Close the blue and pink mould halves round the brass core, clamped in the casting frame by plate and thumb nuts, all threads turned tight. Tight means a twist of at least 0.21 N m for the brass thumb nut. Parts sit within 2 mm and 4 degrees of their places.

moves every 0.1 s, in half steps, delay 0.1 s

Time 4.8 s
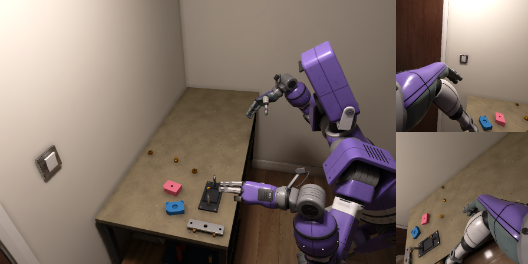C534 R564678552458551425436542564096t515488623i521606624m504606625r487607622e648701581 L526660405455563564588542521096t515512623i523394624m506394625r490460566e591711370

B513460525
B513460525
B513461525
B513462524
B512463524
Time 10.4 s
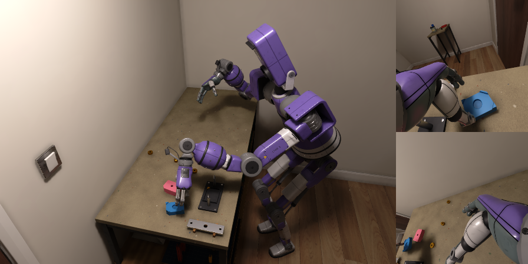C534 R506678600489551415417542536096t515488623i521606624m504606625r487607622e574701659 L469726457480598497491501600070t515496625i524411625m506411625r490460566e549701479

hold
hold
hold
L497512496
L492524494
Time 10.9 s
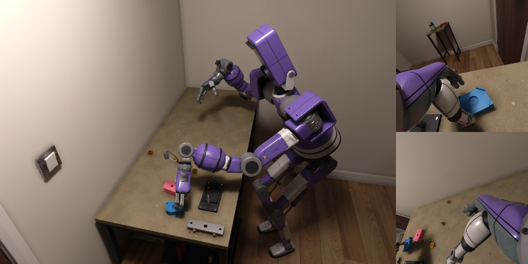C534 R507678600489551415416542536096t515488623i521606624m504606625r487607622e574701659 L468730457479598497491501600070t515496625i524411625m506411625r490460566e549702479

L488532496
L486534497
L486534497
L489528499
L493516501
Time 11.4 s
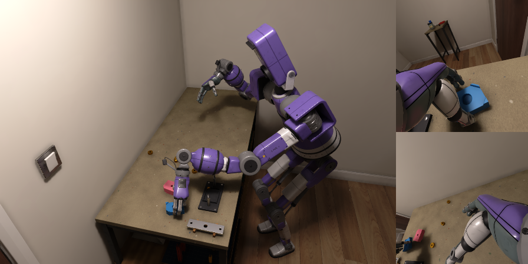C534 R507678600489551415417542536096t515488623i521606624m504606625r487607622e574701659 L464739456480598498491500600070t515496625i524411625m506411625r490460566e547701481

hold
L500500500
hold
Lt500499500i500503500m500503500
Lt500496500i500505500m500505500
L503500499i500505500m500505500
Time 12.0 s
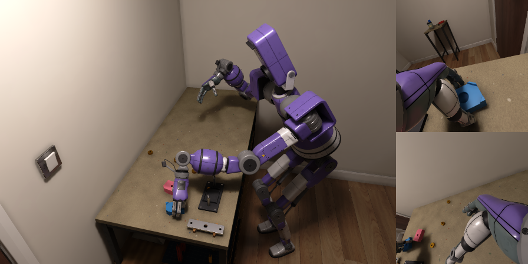C534 R507678600489551415416542536096t515488623i521606624m504606625r487607622e574701659 L464739456479598498491500600068t515495625i524413625m506412625r490460566e547701482

Lt500496500i500505500m500505500
L500500500t500497500i500505500m500505500
Lt500497500i500505500m500505500
Lt500496500i500505500m500505500
Lt500496500i500505500m500505500
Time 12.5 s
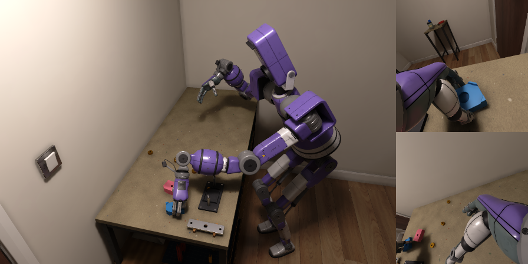C534 R507678600489551415416542536096t515488623i521606624m504606625r487607622e574701659 L464739456479598498491501600055t515490625i524420625m506420625r490460566e547701481

Lt500500499i500501500m500501500
Lt501483498i499507499m500507498r500500499
Lt502465493i498515497m499515495r500500497
Lt504454487i498522495m499521493
L500498500r500500497
L500494500t504454485i498525494m500524492r500500497
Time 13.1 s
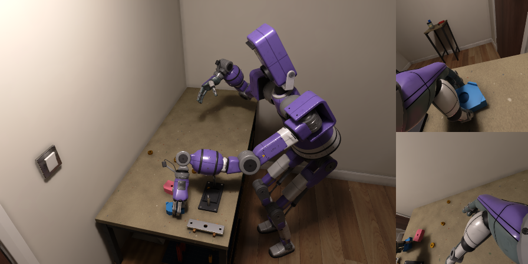C534 R507678600489551415416542536096t515488623i521606624m504606625r487607622e574701659 L464739456479598498491500600050t515487624i523422625m506422625r490460563e547701481

L500486500
L500470500r500500497
L502456501500502500500
L512452504495516502500r500499497
L524456510487530503500
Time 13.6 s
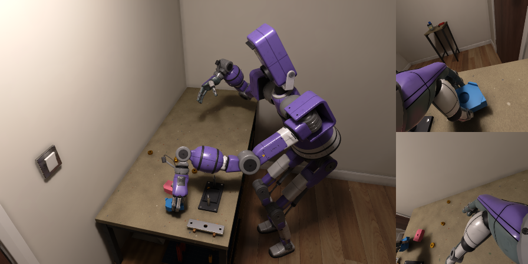C534 R506678601489551415416542536096t515488623i521606624m504606625r487607622e574701659 L465731456478598497496502600050t515487625i523423625m507423625r490460558e548701479

L535468515484542505500e554548453
L540476518482548505500r500499499
L542482519480550504500
L540480518479552505500
L541480516482552505500i498524494r500499499
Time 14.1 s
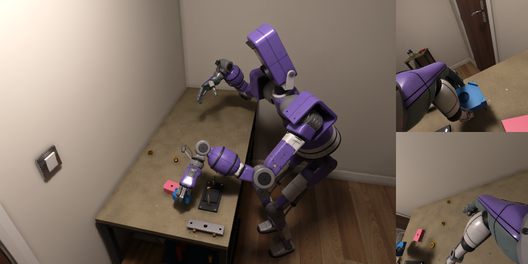C534 R507678600489551414416542535096t515488623i521606624m504606625r487607622e575701659 L476723461470595490542522588050t515487625i523423625m507423625r490458556e565713466

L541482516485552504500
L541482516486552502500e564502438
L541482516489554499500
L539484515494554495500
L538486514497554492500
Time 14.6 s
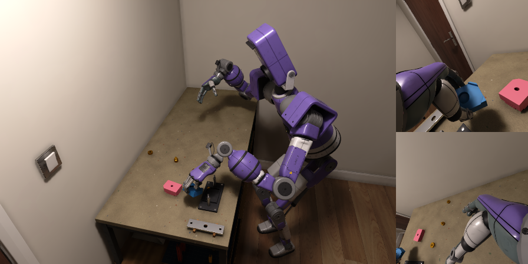C534 R507678600489551414416542535096t515488623i521606624m504606625r487607622e575701659 L488718466467594496579529554050t515487625i524423625m507423625r490457556e582713451

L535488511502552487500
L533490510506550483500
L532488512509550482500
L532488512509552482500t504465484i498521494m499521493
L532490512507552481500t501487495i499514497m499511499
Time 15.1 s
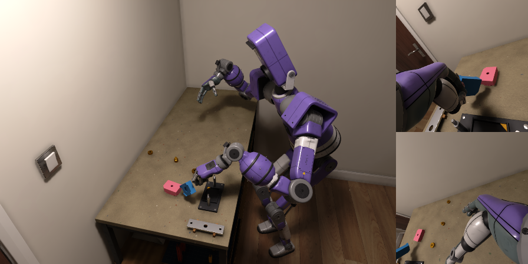C534 R507678600489551415416542536096t515488623i521606624m504606625r487607622e574701659 L497716470482598511597516516000t518449614i522442621m506446618r490457556e591705439

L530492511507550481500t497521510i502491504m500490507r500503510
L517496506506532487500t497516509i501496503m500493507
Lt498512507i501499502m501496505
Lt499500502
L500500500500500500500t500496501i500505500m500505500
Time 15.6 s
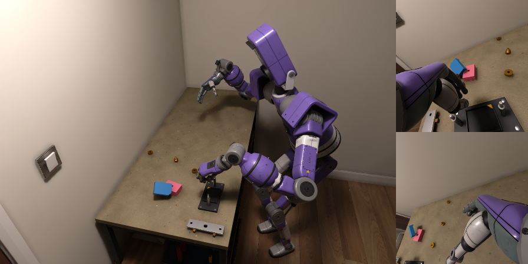C534 R507678600489551415416542536096t515488623i521606624m504606625r487607622e574701659 L501715472494598517599507492006t515463624i524441625m506443625r490460566e591701436

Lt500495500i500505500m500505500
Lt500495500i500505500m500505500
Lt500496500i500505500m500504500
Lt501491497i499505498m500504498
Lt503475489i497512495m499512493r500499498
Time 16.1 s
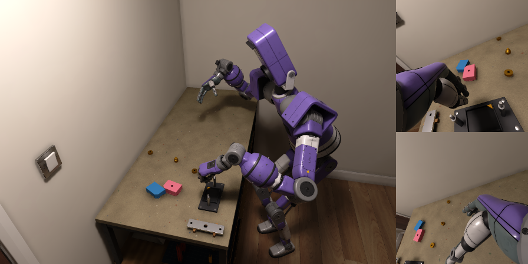C534 R507678600489551415416542536096t515488623i521606624m504606625r487607622e574701659 L501715472494598517599507492000t515458624i524448625m506449626r490460566e591701436

Lt505465480i496516492m498516492r500500497
Lt502475487i497511495m497517489
Lt501492496i500492502m496516484
Lt500520503i501470504m497513470r500500501
Lt498543503i496453500m499506457r500500502
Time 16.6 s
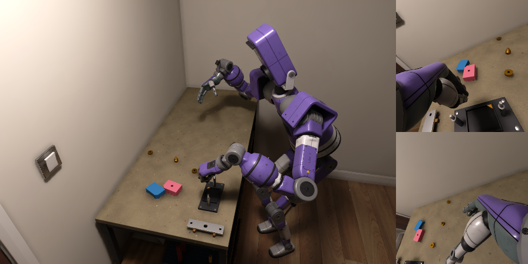C534 R507678600489551415416542536096t515488623i521606624m504606625r487607622e574701659 L501715472494598517599507492000t517455623i523437628m504462610r490460563e591701436

Lt496555501i495461498m501493466r500500503
Lt500540497i496475495m501493485
Lt501521496i496489497m501498497
Lm501499497
Lt500501500i498501500
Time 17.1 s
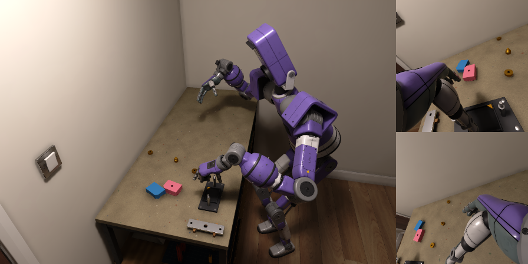C534 R507678600489551415416542536096t515488623i521606624m504606625r487607622e574701659 L501715472494598517599507492072t515512623i516395624m506456576r490460566e591701436

L494500504497502505500i499501500m500500497
L482500509492506512500
L468500515488510521500
L455498522483514530500
L449500526479516534500
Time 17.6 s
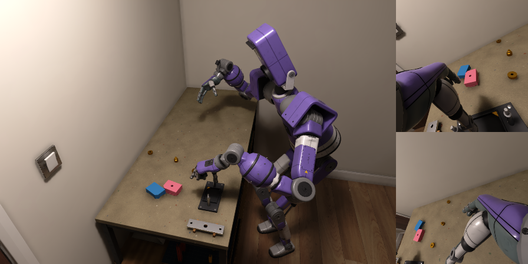C534 R507678600489551415417542536096t515488623i521606624m504606625r487607622e574701659 L494715475481598509596521484068t515511623i515400625m506457574r490460566e589703439

L441500529477518538500
L433504531472520538500
L424508536469522536500
L416510539464524522500
L409514540458524508500
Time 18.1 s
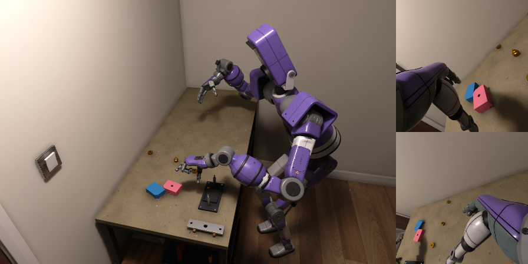C534 R507678600489551415416542536096t515488623i521606624m504606625r487607622e574701659 L474716483453588490581539457068t515511623i515400625m506457574r490460566e579707447

L406518540455522496500
L411522540456518485500
L417522537458516481500
L423520533461514480500
L442524518473510487500
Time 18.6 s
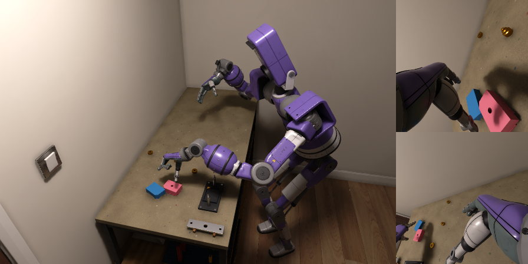C534 R507678600489551415417542536096t515488623i521606624m504606625r487607622e574701659 L450722492460584463574507433068t515511623i515400625m506457574r490460566e553696463

L464532500486504493500
L482528491
hold
hold
L493512492
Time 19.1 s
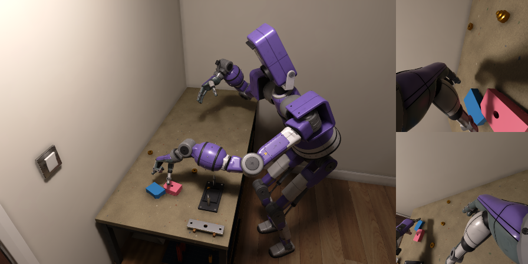C534 R507678600489551415416542536096t515488623i521606624m504606625r487607622e574701659 L445726491461583459573500432068t515511623i515400625m506457574r490460566e549694468

L487524482
L485530481
L486530484
L486532484
L486532484
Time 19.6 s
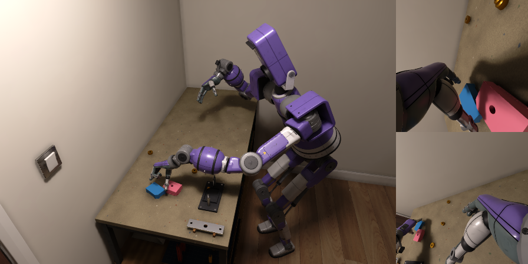C534 R507678600489551415417542536096t515488623i521606624m504606625r487607622e574701659 L441735486462583459573500432068t515511623i515400625m506457574r490460566e547694471

L485530486
L487528487
L493516492
hold
Li500496499
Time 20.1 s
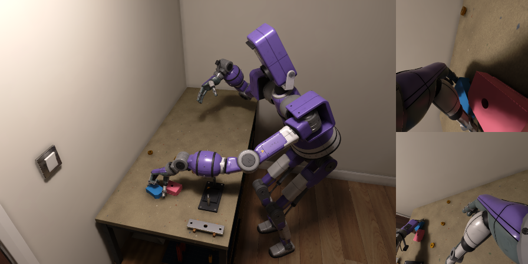C534 R507678600489551415416542536096t515488623i521606624m504606625r487607622e574701659 L439740484461583459573500432069t515511623i515398625m506457574r490460566e546694474

Li500495498
Lt500495501i500501500
Lt500492501i500505501
Li500502500
Lt500495500i500495499
Lt500490502i500505501m500500499r500500499
Lt500478502i500520502m501500497r500500497
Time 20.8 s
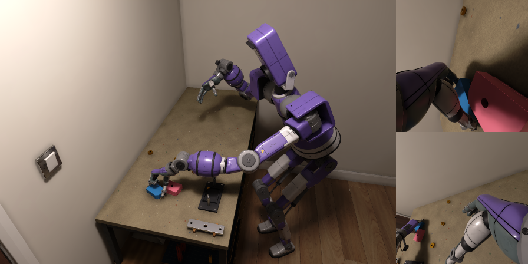C534 R507678600489551415416542536096t515488623i521606624m504606625r487607622e574701659 L439740484462583459573500432057t515502625i515403626m506457574r490460566e546694474

Lt501468500i501531501
L500496500t502466500i501527501m500500497r500500497
L500488500t502466500i502524500m500500497r500500497
L498472499m500500497
L500458500503500499500m500500497r500500497
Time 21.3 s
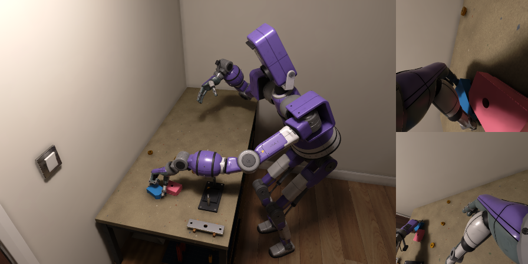C534 R507678600489551415417542536096t515488623i521606624m504606625r487607622e574701659 L439738484462583459573500432056t515504625i516409628m506457569r490460561e546693473

L505448494511496496500
L509444487521490495500m500500497r500499497
L512462479530484493500
L517484475536482491500i500522500m500500497
L519496471538480490500m500499498r500499499
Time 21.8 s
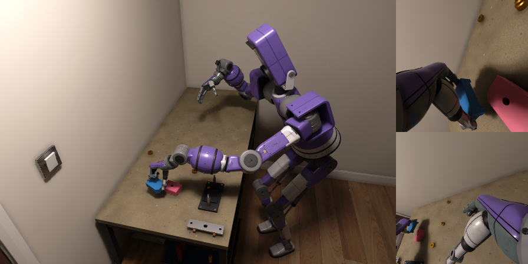C534 R507678600489551415416542536096t515488623i521606624m504606625r487607622e574701659 L441727481468590471579508439056t515504625i516409628m506456565r490459557e547690468

L519494471538480490500
L518496473538480490500
L518498473538480490500m500499499r500499499
L518498473538480492500
L519496471538480492500
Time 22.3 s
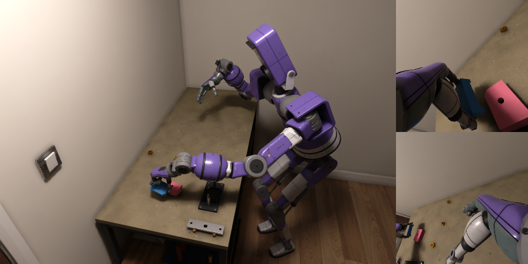C534 R507678600489551415416542536096t515488623i521606624m504606625r487607622e574701659 L447726475479598501590520460057t515504625i515409628m506455563r490458556e551692463

L521496472538480490500
L520498474538480490500e517504479
L521500472538480490500e518506478
L521500472538480490500
L521498472538480490500
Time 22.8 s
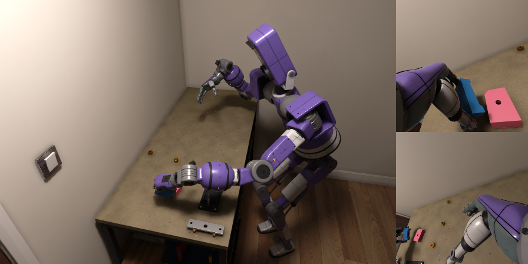C534 R507678600489551415417542536096t515488623i521606624m504606625r487607622e575701659 L453725469484593533597521486057t515504625i515409628m506455562r490457556e556695457

L521498472538480492500
L521500472538480492500
L520500474538482490500
L521500472540482491500
L521502475538480490500
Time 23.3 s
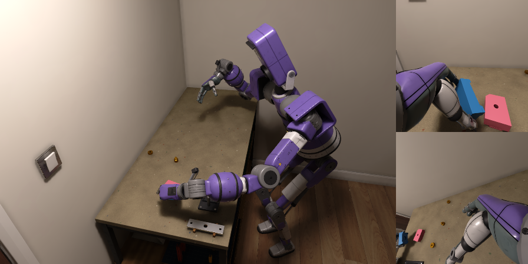C534 R507678600489551415416542536096t515488623i521606624m504606625r487607622e574701659 L458724462483577562599513511057t515504625i515409628m506455562r490457556e562699454

L521506475538480490500
L521512477536482491500
L515536483525486495500
L506556492513494497500
L501554498
